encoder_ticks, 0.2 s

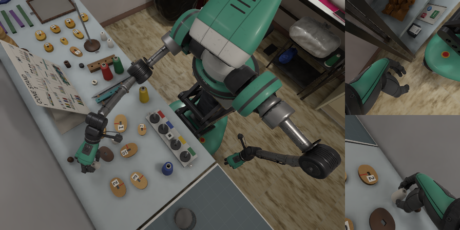R joints 74 8 -39 60 38 -60 1, 744 -18 831, 15 9 -98, 86 48 18, 26, tips 15 25 124, 24 66 126, 6 66 125, -9 40 60, -21 40 55. L joints -19 98 -57 124 142 29 -67, 118 364 539, -33 8 -94, -91 25 34, 30, tips 15 -24 124, 24 -69 125, 7 -69 126, -10 -40 66, -22 -39 59. Torso joints 152. Base. Camera 617 266 1698, -31 -28 -91, -78 62 7
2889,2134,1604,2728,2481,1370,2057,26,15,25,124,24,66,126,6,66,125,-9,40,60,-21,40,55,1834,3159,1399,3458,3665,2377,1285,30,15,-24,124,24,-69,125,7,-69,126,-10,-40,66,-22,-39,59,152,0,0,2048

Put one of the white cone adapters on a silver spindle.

2833,2184,1608,2872,2508,1305,2056,11,16,38,121,23,59,124,6,61,123,-9,41,57,-21,41,53,1834,3156,1400,3455,3667,2375,1282,31,15,-24,124,24,-69,125,7,-69,125,-10,-40,66,-22,-39,59,153,0,0,2048
